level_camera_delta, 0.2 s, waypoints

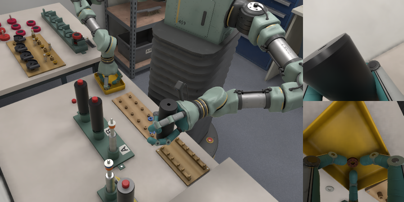R -152 862 996, 0 100 0, 82 0 -58, 31, tips 0 -23 132, 20 12 132, -20 11 132. L 35 549 461, -86 0 -50, -50 0 86, 31, tips 0 -15 122, 19 -14 147, -28 -14 147. Base. Camera 871, 5 69 72, 100 -7 0

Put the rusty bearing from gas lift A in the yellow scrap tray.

R500472500500500500499t500500500i500500500m500500500 L501500499500500499506t500487488i499515498m497508499 B500500500
